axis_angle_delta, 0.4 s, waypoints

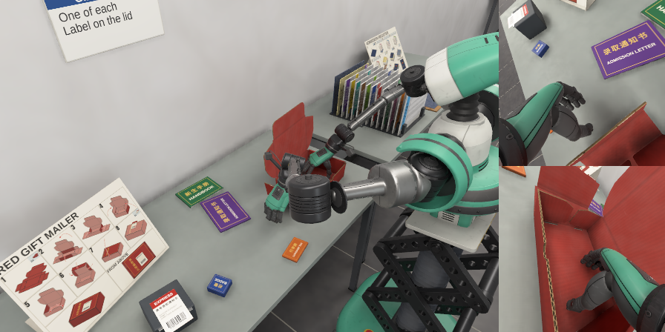R 490 -23 17, 1 1 -100, 56 83 2, 83, tips 15 -3 124, 21 95 126, 4 96 125, -13 96 121, -27 96 107. L 456 275 70, 11 -37 -92, -9 -93 36, 44, tips 15 -17 124, 21 -76 125, 4 -76 125, -13 -76 121, -27 -78 109. Base. Camera -134 970 930, 58 -56 -59, -72 -69 -6

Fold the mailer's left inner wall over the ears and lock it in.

right position: 0.0 -0.1 -1.2; rotation: 0.91 -0.40 -0.14 1.7; gripper: 6.8; thumb: 0.6 0.9 0.2; index: 0.0 -0.1 0.0; middle: 0.0 -0.1 0.0; ring: 0.0 0.0 0.0; little: 0.0 0.1 -0.1
left position: 0.2 -0.5 -1.1; rotation: 0.62 -0.03 0.79 0.1; thumb: 0.0 0.0 0.0; index: 0.0 0.0 0.0; ring: 0.0 0.1 0.0; little: 0.0 0.1 0.0
base: 0.0 0.0 0.0
